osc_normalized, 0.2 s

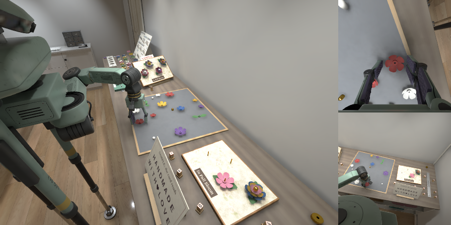R 481 110 890, 0 0 -100, -89 45 0, 59. Base. Camera 397 -567 1406, 29 76 -58, 92 -38 -4

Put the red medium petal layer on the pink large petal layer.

[0.000, 0.000, 0.000, 0.000, 0.000, 0.000, 0.24, 0.000, 0.000, 0.000]
